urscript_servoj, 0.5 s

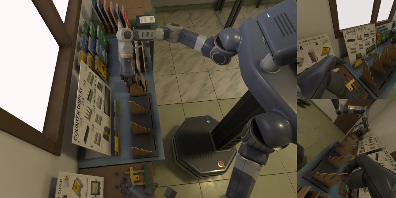R joints 44 82 -65 66 111 -90 -68, 541 -192 960, 5 11 -99, -2 99 11, 0, tips 15 39 124, 23 53 125, 7 53 125, -9 40 60, -20 37 56. L joints 56 66 -38 73 90 -94 -3, 534 300 1003, -13 -55 -83, -93 35 -9, 96, tips 15 12 123, 21 -106 124, 4 -106 125, -13 -107 122, -28 -104 102. Torso joints 487. Base. Camera 503 367 1750, -4 -49 -87, -99 11 -1
servoj([0.7711, 1.4227, -1.1395, 1.1562, 1.9460, -1.5791, -1.1823]) # right
rq_move(255) # right
set_thumb([0.015, 0.039, 0.124]) # right
set_index([0.023, 0.053, 0.125]) # right
set_middle([0.007, 0.053, 0.125]) # right
set_ring([-0.009, 0.040, 0.060]) # right
set_little([-0.020, 0.037, 0.056]) # right
servoj([0.9725, 1.1593, -0.6624, 1.2807, 1.5633, -1.6389, -0.0524]) # left
rq_move(0) # left
set_thumb([0.015, 0.012, 0.123]) # left
set_index([0.021, -0.106, 0.124]) # left
set_middle([0.004, -0.106, 0.125]) # left
set_ring([-0.013, -0.107, 0.122]) # left
set_little([-0.028, -0.104, 0.102]) # left
set_torso([0.487])
set_base([0.000, 0.000, 0.0000])

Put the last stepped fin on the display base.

servoj([0.7738, 1.4125, -1.1429, 1.1560, 1.9428, -1.5789, -1.1900]) # right
set_thumb([0.017, 0.055, 0.117]) # right
set_index([0.022, 0.045, 0.122]) # right
set_middle([0.006, 0.044, 0.121]) # right
set_ring([-0.009, 0.040, 0.059]) # right
set_little([-0.020, 0.038, 0.056]) # right
